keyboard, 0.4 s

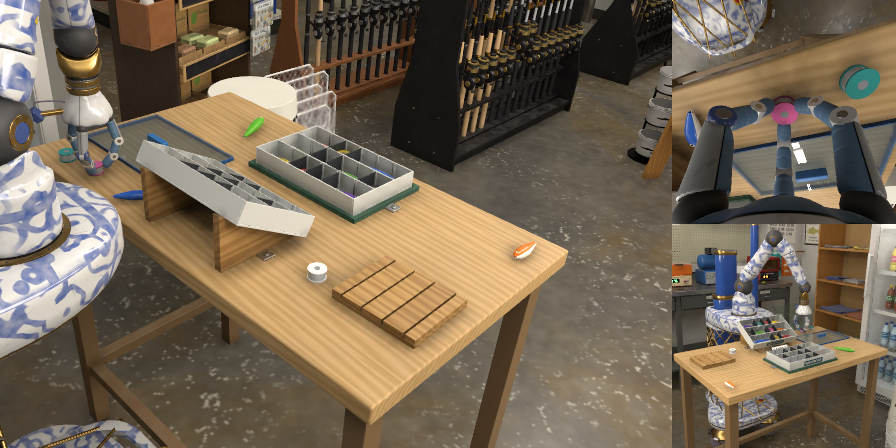R -435 624 1167, 0 100 0, -1 0 100, 27, tips 0 -21 147, 19 11 147, -19 11 147. Base. Camera 647, 3 53 85, 100 -6 0

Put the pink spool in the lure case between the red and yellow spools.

> d6 r24 w1 x15
